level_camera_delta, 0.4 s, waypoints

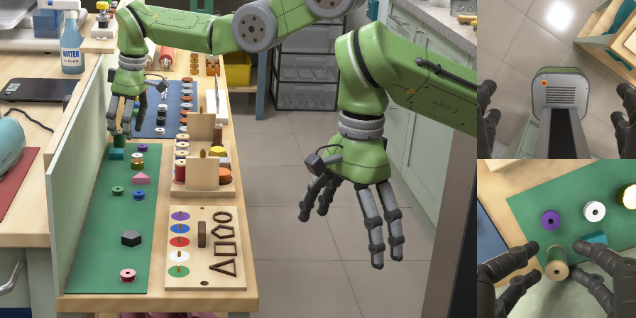R -236 580 1490, -10 99 2, -26 -1 -97, 36, tips 18 -26 147, 18 26 147, -18 26 147, -18 -26 147. L 175 474 848, 0 100 0, -58 0 81, 126, tips 18 74 147, 18 -74 147, -18 -74 147, -18 74 147. Base. Camera 636, 2 40 92, 100 -4 0

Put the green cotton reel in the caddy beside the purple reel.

R500516501500500500501t500500500i500500500m500500500r500500500 L500500500500500500500 B500500500
